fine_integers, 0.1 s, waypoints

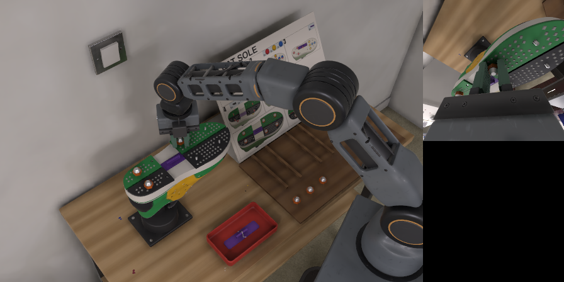R 607 35 227, 0 0 -100, -77 -63 0, 18. Camera 141 633 1118, 34 -54 -77, -85 -52 -1
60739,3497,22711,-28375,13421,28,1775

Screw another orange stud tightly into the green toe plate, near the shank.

60790,3490,22647,-19908,24258,3,0
